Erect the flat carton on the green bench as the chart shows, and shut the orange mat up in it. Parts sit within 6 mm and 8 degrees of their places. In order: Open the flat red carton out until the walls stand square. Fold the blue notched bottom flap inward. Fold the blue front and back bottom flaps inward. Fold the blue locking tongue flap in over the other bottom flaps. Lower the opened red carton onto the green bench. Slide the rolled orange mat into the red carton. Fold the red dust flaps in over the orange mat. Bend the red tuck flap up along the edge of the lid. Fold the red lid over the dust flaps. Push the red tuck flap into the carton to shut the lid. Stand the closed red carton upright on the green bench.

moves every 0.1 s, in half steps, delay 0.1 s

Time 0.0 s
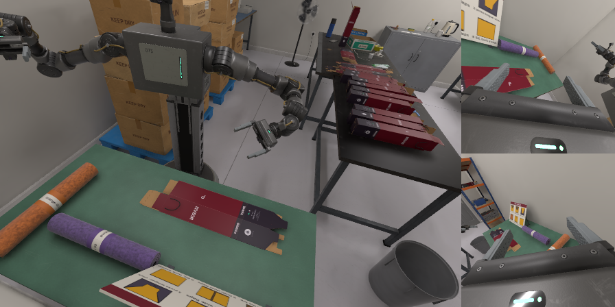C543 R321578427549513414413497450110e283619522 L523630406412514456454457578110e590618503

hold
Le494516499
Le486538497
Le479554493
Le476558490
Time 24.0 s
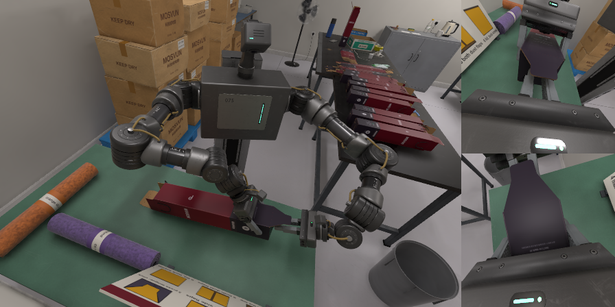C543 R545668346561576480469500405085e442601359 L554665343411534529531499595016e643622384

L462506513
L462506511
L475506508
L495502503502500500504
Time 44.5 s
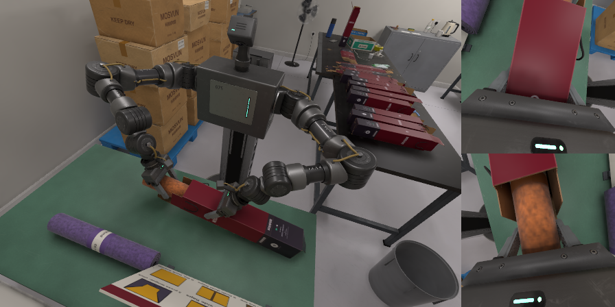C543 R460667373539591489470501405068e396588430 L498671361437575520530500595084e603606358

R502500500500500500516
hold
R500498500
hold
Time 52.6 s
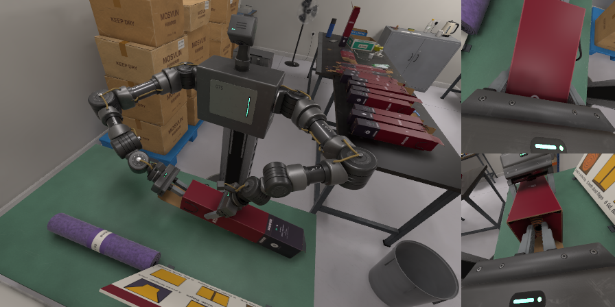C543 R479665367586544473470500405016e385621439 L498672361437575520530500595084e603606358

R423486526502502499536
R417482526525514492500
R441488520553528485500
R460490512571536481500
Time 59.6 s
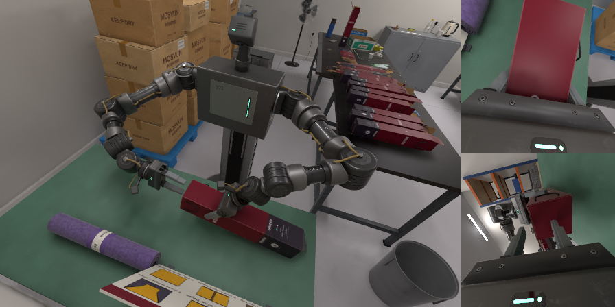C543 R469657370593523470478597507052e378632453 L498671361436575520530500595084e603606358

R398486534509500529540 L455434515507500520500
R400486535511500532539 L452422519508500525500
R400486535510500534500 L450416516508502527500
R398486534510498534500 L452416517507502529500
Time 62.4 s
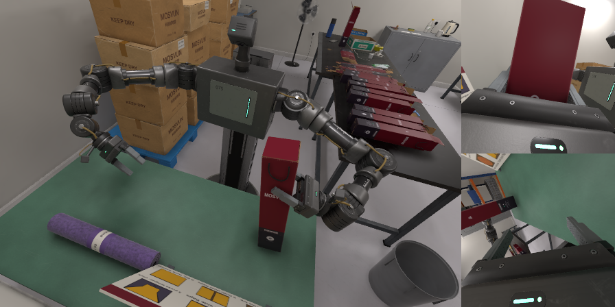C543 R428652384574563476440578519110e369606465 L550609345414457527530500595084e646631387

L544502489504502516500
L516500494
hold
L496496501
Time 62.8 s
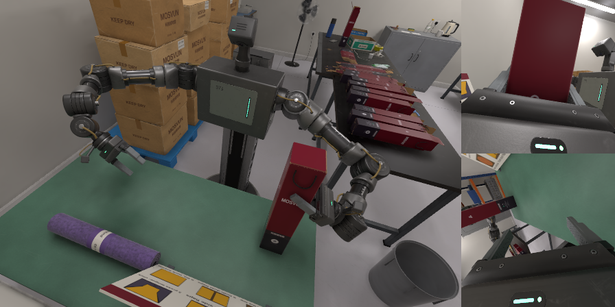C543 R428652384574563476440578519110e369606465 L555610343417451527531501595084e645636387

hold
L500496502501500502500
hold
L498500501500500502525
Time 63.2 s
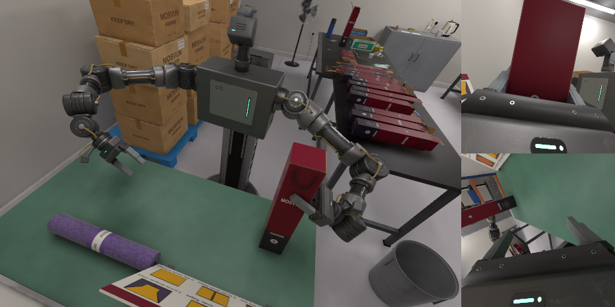C543 R428652384574563476440578519110e369606465 L555610343418450527531500595084e645636388

hold
hold
hold
hold
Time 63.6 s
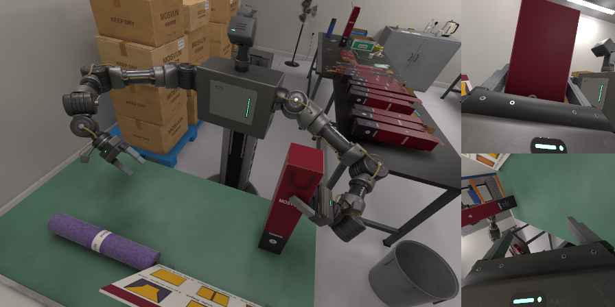C543 R428652384574563476440578519110e369606465 L555610343418450527531501595109e645636387

hold
L506500500
L534500490
L567498480
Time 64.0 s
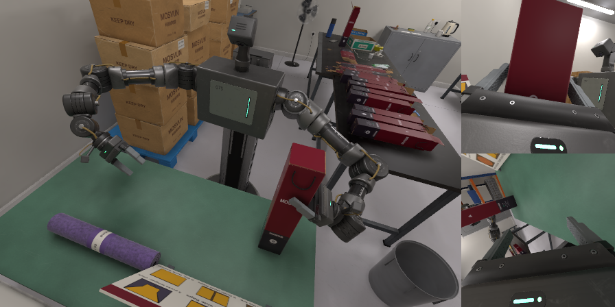C543 R428652384574563476440578519110e369606465 L557610343418450527531501595109e645637388

L585498472
L587500473
L585500472
R498500500 L581500475
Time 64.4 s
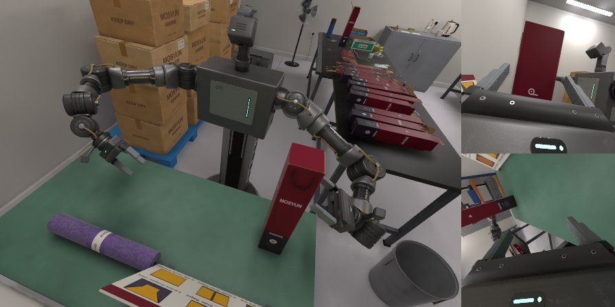C543 R428652384574563476440578519110e369606465 L575610337418450527530501595109e644643390

L553500485
hold
L504498499
hold
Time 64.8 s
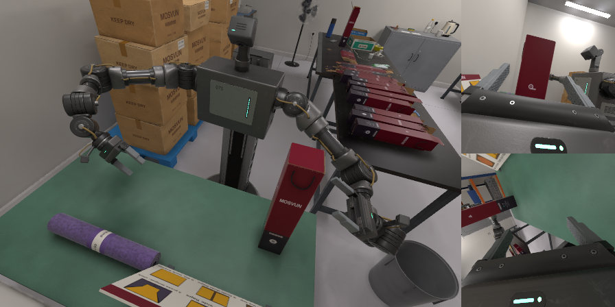C543 R428652384574563476440578519110e369606465 L581610335418450527531501595109e641647390

hold
hold
hold
hold
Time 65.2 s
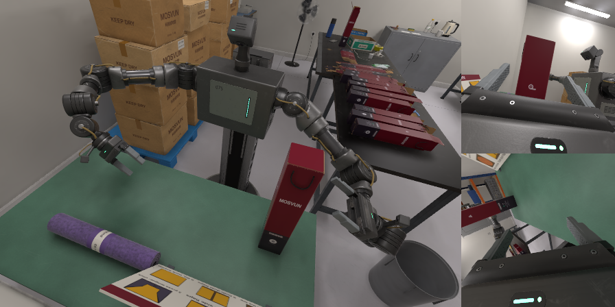C543 R428652384574563476440578519110e369606465 L581610335418450527531501595109e641647389

hold
hold
hold
hold
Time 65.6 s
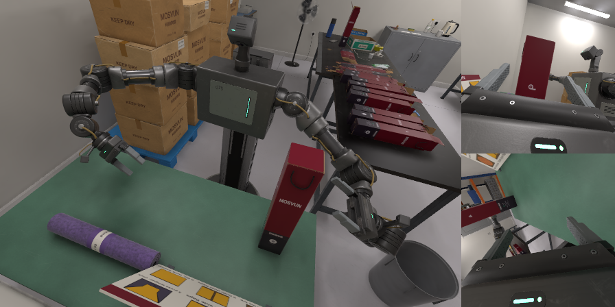C543 R428652384574563476440578519110e369606465 L581610335418450527531501595109e641647389

hold
hold
hold
hold
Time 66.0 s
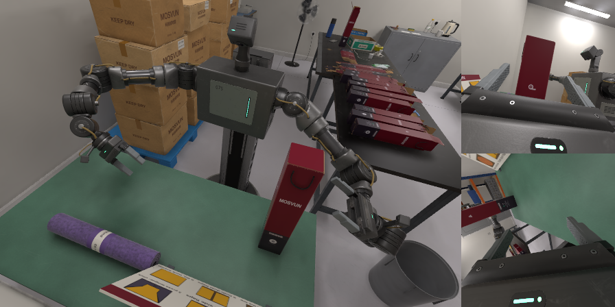C543 R428652384574563476440578519110e369606465 L581610335418450527531501595109e641647389

done
